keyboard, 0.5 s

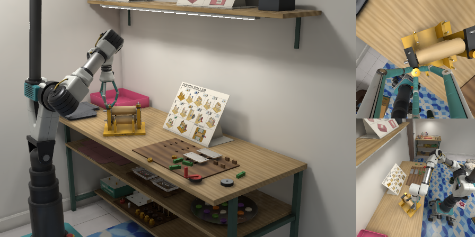R -405 696 2519, -1 100 0, 73 0 -68, 19, tips 0 -15 199, 15 8 200, -13 9 199. Base. Camera 1663, 0 29 96, 100 1 0

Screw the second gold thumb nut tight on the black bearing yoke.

> q4 z2 thumb 0 -15 5 index 22 12 8 middle -19 13 7
